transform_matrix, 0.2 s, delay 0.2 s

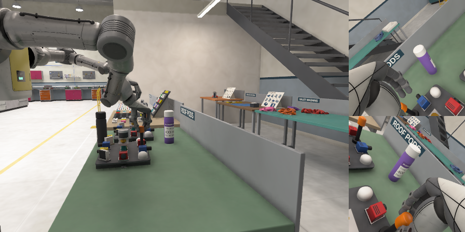R 589 44 133, 3 0 -100, 91 41 3, 18, tips 15 31 134, 27 64 135, 7 65 135, -11 47 60. L 585 391 259, 0 0 -100, -94 35 0, 45, tips 14 -20 134, 26 -81 136, 7 -82 136, -11 -43 71. Base. Camera 422 -1015 349, 30 94 -15, 95 -30 -1
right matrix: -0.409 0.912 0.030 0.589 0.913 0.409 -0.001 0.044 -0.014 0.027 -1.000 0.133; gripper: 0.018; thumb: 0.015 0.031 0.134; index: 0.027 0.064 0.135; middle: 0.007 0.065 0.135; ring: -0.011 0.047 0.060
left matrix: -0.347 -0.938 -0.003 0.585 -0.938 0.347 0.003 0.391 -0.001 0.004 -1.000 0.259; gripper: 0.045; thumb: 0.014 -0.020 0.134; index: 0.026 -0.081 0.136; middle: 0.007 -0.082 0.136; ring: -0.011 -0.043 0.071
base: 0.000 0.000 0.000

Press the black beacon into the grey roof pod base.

right matrix: -0.409 0.912 0.027 0.589 0.912 0.409 -0.003 0.043 -0.014 0.023 -1.000 0.114; gripper: 0.001; thumb: 0.021 0.073 0.114; index: 0.022 0.043 0.126; middle: 0.005 0.045 0.125; ring: -0.011 0.046 0.060
left matrix: -0.347 -0.938 -0.004 0.586 -0.938 0.347 0.003 0.391 -0.001 0.005 -1.000 0.259; thumb: 0.013 -0.020 0.135; index: 0.026 -0.082 0.136; middle: 0.008 -0.082 0.135; ring: -0.011 -0.044 0.070
